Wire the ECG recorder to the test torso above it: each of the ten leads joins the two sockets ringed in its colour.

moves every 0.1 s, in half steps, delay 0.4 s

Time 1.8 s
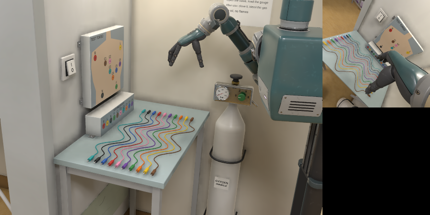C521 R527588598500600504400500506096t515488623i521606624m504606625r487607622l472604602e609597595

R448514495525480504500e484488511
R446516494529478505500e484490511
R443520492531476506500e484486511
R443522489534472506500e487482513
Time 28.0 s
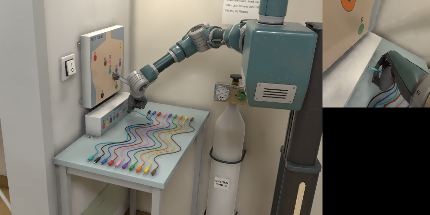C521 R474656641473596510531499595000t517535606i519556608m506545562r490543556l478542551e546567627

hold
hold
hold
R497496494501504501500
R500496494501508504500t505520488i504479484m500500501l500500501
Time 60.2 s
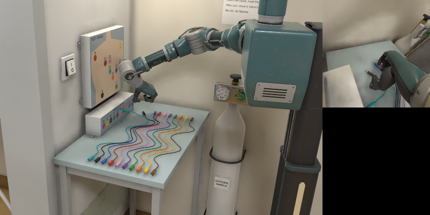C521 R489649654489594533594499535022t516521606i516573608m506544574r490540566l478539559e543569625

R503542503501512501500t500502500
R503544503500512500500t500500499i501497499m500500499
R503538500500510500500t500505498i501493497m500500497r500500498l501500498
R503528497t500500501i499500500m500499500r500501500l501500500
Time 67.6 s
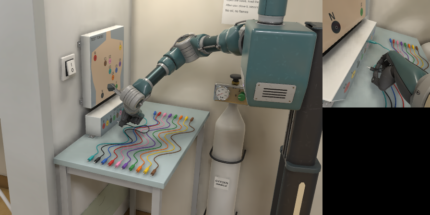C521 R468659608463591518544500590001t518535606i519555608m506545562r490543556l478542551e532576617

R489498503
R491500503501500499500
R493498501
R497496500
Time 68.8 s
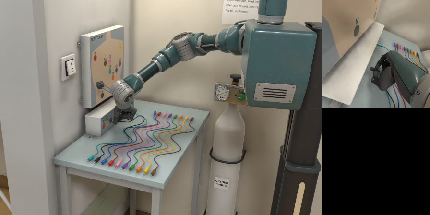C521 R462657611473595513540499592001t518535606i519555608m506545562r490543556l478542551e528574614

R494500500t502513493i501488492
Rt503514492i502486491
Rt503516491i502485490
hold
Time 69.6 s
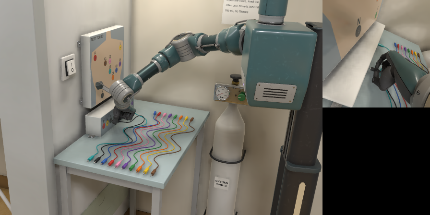C521 R461658611473595513540499592000t516535606i519555608m506545562r490543556l478542551e528574614

hold
R499498499500500503500
R500498497t505522486i505479485m500500501
R500498497503500503500t506527481i506476479
R497496497503500503500i506475479
R494496497t506528480i507474478
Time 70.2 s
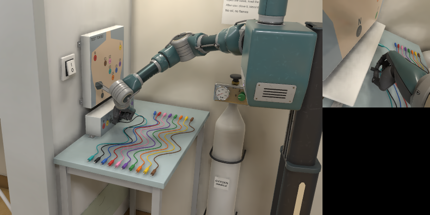C521 R461657611473595513539499592000t516535606i519555608m506545562r490543556l478542551e528574614

R492496500500502503500
R489496500
R486494503
R483494503
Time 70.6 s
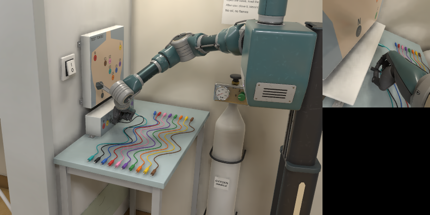C521 R460657611471595514539499592000t517536606i519556608m506545563r490543556l478542551e528574614

R480494505
R477494505
R477494505
R482492504
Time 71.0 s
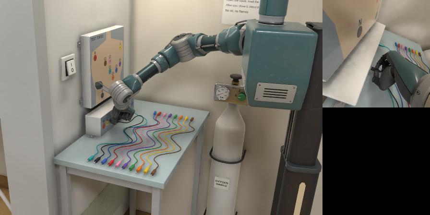C521 R460657611471595514540499592000t516536606i518556609m506545563r490543556l478542551e527575613

R477492505
hold
hold
hold
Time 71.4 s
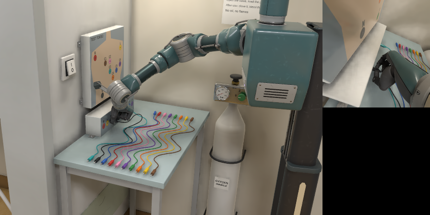C521 R458657612471595514540499591000t515537606i518556609m506545563r490543556l478542551e526575612

R493494501
R504496499500500500500t506521486i505478484
R506498497t502508496i502491496
Rt499500500i500501500
Rt499499500
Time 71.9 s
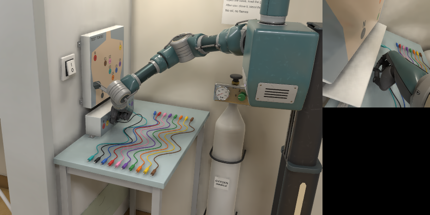C521 R458657612471595514540499591000t514537606i518556609m506545563r490543556l478542551e526575612

Rt499498500i499502500
Rt500497499i500502499
R503498497t500494500i499506499m500500502r500499501l500499501
Rt502492501i499508498m500499505r500500503l500498504
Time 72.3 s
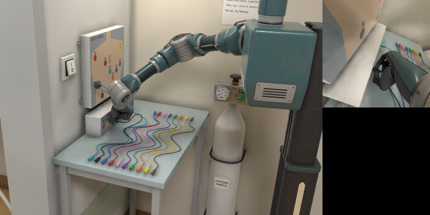C521 R458657612471595514540499591000t514536606i519558610m506545563r490543556l478542551e526575613

Rt503497500i499505499m500500506r500499504l500499503
Rt503500500i500501500m500500506r500497504l501499505
Rm500500505r500497504
R506492497i500499500m500499504r500498504l501499504
R510484496m500499503r500500502l500500502
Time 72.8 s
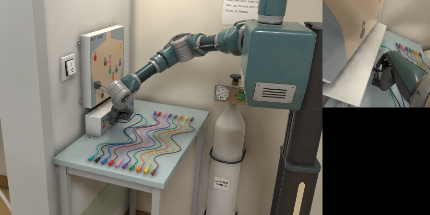C521 R458657611471595514540499592010t514529606i518564608m506544565r490542557l478540553e527575613

R514474494r500500502l500500502
R516470493t500497500i500503500e506480511
R523474495500506500500t499491500i499508500r500500502
R528482497500512500500t498487502i498513500r500501501
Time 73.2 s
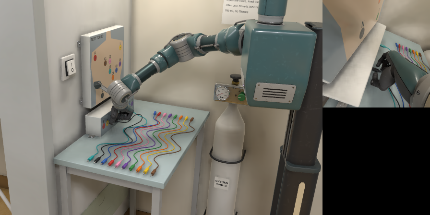C521 R459657611471595514540499591010t517529606i517565608m506544572r490539563l479539558e527574613

R538486505499520501500t497484509i498516508r500501501
R545484515499526501500t498485514i498517516
R551484532499532504500t500488514
R553486543499534504500
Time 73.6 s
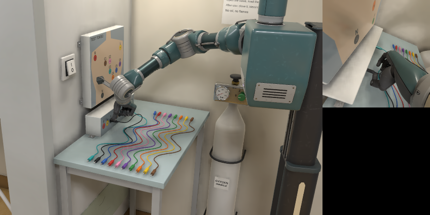C521 R462652611471595514542499591015t517526606i517568608m506543574r490539565l478539560e529571616

R553488554499534504500i501500502
R552488559497534503500
R552490567499534501500
R550492571499534501500t500499500
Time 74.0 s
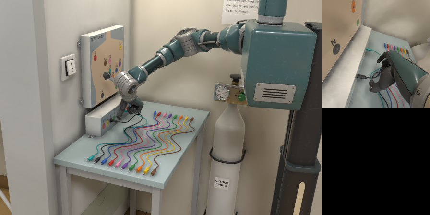C521 R470649614472594518557501582045t514507620i514590623m506543574r490540566l479539560e533570620

R547494577499534504500
R544496580499534504500
R540498575499530504500
R533500568500524503500
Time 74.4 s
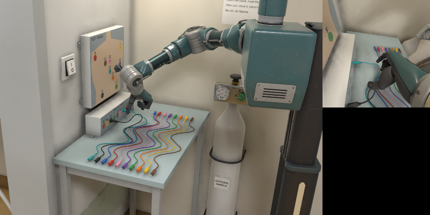C521 R481647627475594524575503566047t515505624i515590625m506543574r490540566l479539560e542568625

R525502554500518503500
R518502541499514501500
R511500526500510500500
R507500516500506500500
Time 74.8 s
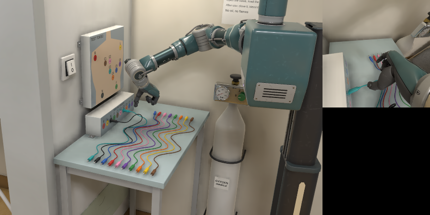C521 R491646643479594528588506547048t515504624i515590625m506543574r490540566l479539560e551567629

R503500506
hold
R501498499
hold
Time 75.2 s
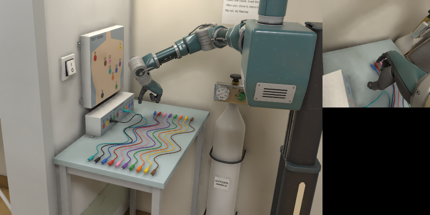C521 R495647653481594530593508536048t515504624i515590625m506543574r490540566l479539560e553566630

hold
R501504499501506501500
R500512497501512501500
R499524499500518500500
R499532499500520500500
R497536500500520500500
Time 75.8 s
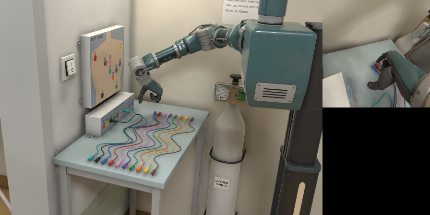C521 R495647655481594530593508535048t515504624i515590625m506543574r490540566l479539560e553567630

R499536499500518500500
R500532497500512500500
R500524497
R501514499
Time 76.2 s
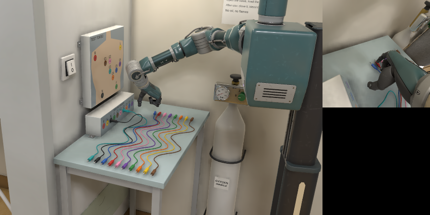C521 R495652655485593532597508523048t515504624i515590625m506543574r490540566l479539560e550569628

R501506499
hold
hold
Rt500501499i500497496
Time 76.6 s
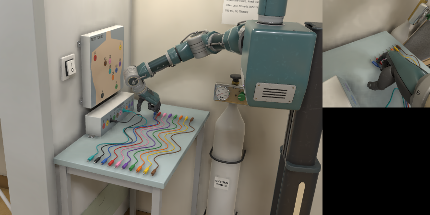C521 R494659655487593533598508516048t515504624i515590625m506543574r490540566l479539560e545573626

Rt500505497i500496499
R501500499t500515500i500486500m500500498r500500498l500500498
Rt500501497i500500498m500500501r499500500l501500500
Rt500502501i500496499m500501500r500500499l501500500
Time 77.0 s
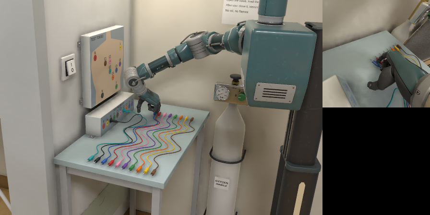C521 R494659655487593533598508516048t515504624i515590625m506543574r490540566l479539560e545574625

Rt500500501i500499499m500500498r500500499l500500499
Rt500505499i500494498r500500497l500500498
R501502499t500495497i500505496m500500501r500500501l500500501
R500506500t500496493i500503492
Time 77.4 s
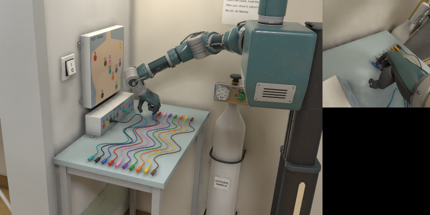C521 R494659655487593533598508516036t516511622i515582622m506543574r490540565l479539559e545574625

R500510500500502497500i500502492
R501512501501502496500t500503491i500498492
R501514501503500494500t500505491i500497493
R500512503503500494500t500505492i501495496
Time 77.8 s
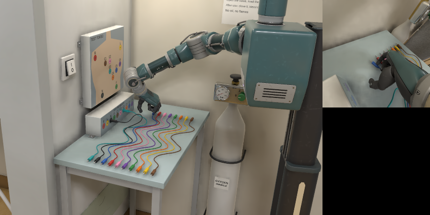C521 R494660655487593533598508516037t516511621i515582619m506543573r490540565l479539559e545574625

R501510501501500493500t501505495
R500506500500500494500t501505498i501495500
R501504499500500494500t500504499i500496500
R501502499501500496500t500505499i501495499m500500499r500500499l500500499
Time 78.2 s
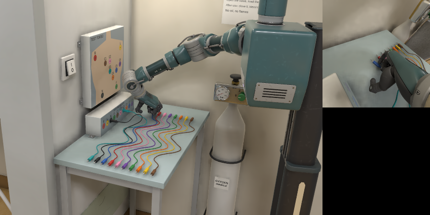C521 R494663656490593534599505516033t516514610i516579608m506544574r490540566l479539560e542576623

R501500499501500496500t501511497i502490496m500500497r500500497l500500497
Rt501516496i502485494l501500497
Rt500498501i499503501m500500502r500500502l500500501
Rt500495502i499503504m500500503r500500503l500500502
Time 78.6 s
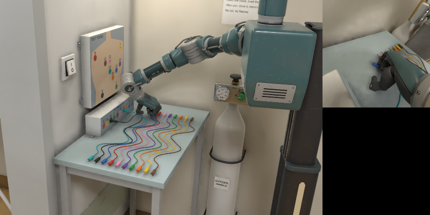C521 R494665657494594534599500516024t516519606i516573608m506544574r490540566l479539560e539578621

Rt500492502l500500502
Rt500502499i501494499m500500499r500500499l501500500
Rt500501500i500499500m499500500r500501500
Rt500503500i500497499r500500499
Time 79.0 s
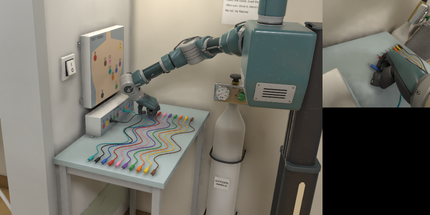C521 R494665657496594535599499516012t517528605i518566606m506544573r490540565l479539558e538579620

Rt500501501i499503501m500500501r500500501l500500501
hold
hold
hold
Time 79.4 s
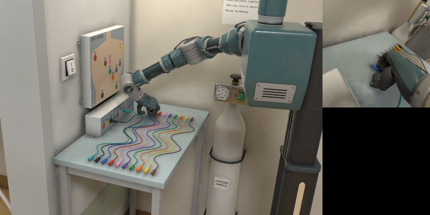C521 R494665657496594535599499516013t517526605i518565607m506544574r490540565l479539559e538579620

R501498499
R501498501
R500500503
R501502501
R501504499
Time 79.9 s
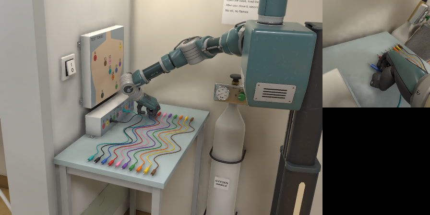C521 R494665657496594535599499516013t517527606i517567608m506544574r490540566l479539560e538579620

R503504497
R503504497
R503504497
R503506497
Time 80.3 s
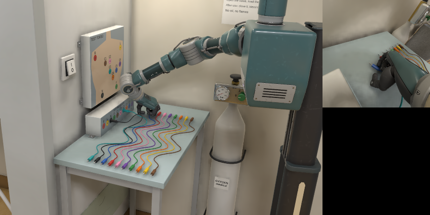C521 R494665658496594535599499516013t517527606i517567608m506544574r490540566l479539560e538579620

R501498499
Rt500499501
hold
R503498497
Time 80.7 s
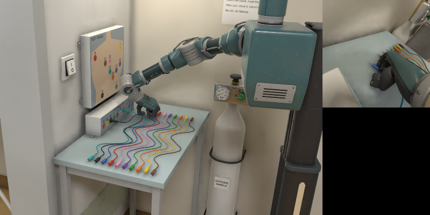C521 R494666657495594535599499516013t517527606i517567608m506544574r490540566l479539560e538580619

hold
hold
Rt500504500i501495500
Rt500505500
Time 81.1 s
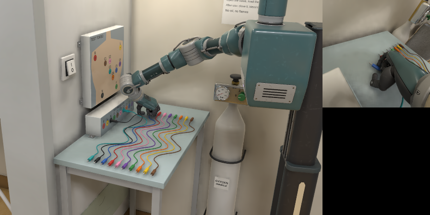C521 R494666658496594535599499516014t517527606i517568608m506544574r490540566l479539560e537580619

Ri501495500
Ri500495500
Ri500495500
Rt500502500i501495500
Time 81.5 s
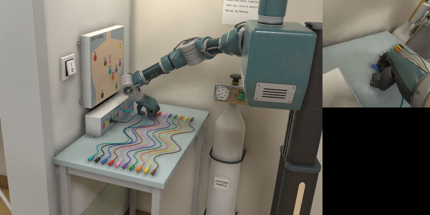C521 R494666658496594535599499516011t518528606i518565608m506544574r490540566l479539560e538579619

R503498497t500503500i501495500
Rt500504500i501495500
Rt500501499i500498498
Rt501506496i501493495m500500498r500500497l500500498
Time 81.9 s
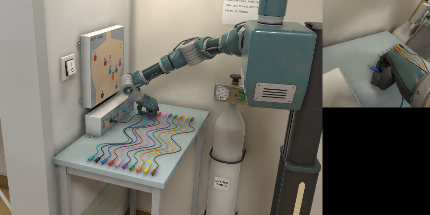C521 R494666658496594535599499516004t518532606i518559608m506544574r490540566l479539560e538579619

Rt501512493i502488492m500500497
Rt502514492i503487492m500500497r500500497l501500497
Rt502514493i502486492m500500497r500500497
Rt501511495i501489494m500500497r500500497l501501497
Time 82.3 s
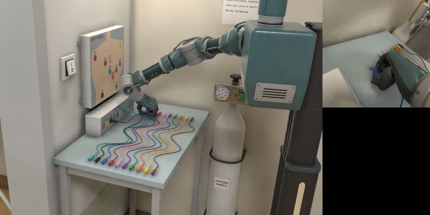C521 R494666658496594535599499516002t518533607i519556608m506544574r490540566l479539560e538579619

Rt501507498i501493497m500500497r500500497
Rt501506498i500494497m500500497r500500497l500500498
Rt502506497m500500497r500500497l500500498
Rm500500497l500500498
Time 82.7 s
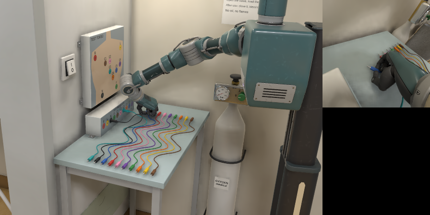C521 R494666658496594535599499516000t518535605i519555607m506544570r490540562l479539557e538579619

hold
Rt501507496i501493496m500500497r499501498l500501498
R501492499
R503482497501498501500t501508496m500501498r500501499
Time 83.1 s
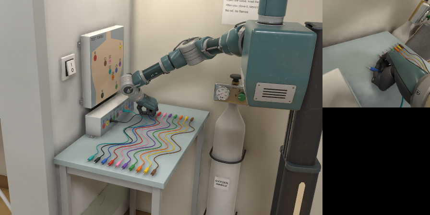C521 R494666658496594535599499516000t517534606i519555608m506544566r491540559l479540553e538579619

R503464497501492501500r500502499l500501499
R501450496501484501500
R501442496501476501500
R503444492501470501500
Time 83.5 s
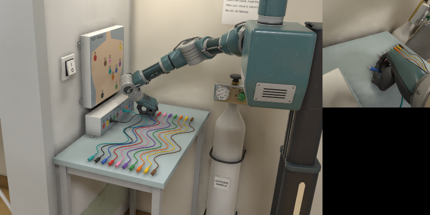C521 R494665658496594535599499516000t518535606i519555608m506544563r490541557l478541551e538579620

R503452489503464503500
R502464487503462503500
R500474486503460503500
R499484487503460503500t502508496i501492495r500501500
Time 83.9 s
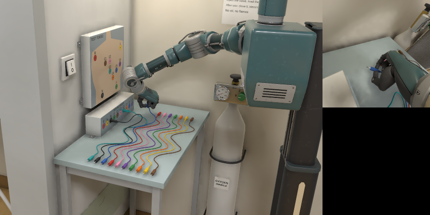C521 R493655657490593535596500529000t517535606i519555608m506545562r490542556l478542551e543573625

R499492487503462503500
R497498489503462503500
R496502487503462503500
R494512489501462504500
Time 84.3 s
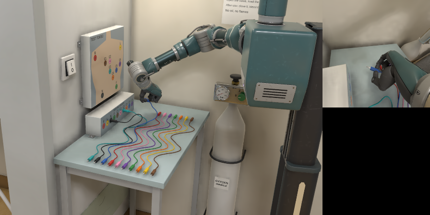C521 R493649655479592532584501554000t517535606i519555608m506545562r490542556l478542551e552568630

R492520491501466504500
R487528496501472501500t501509496i502491495
R484532498501478501500
R483532500501486501500t501510495
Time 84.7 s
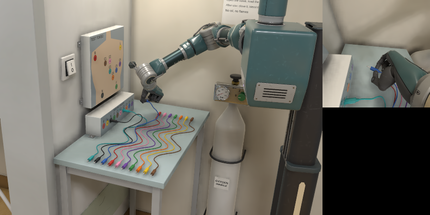C521 R492648653471592527569501572000t518535606i519555608m506545562r490543556l478542551e558566632

R487524501501492501500
R490514501
R496506501
R499502499
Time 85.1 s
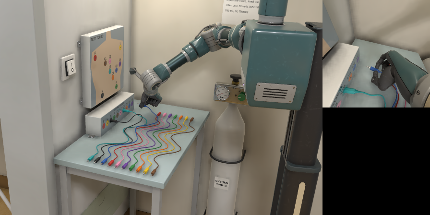C521 R489654652464591521552501585000t518535606i520555608m506545562r490543556l478542551e560567632

hold
R501500499
hold
hold
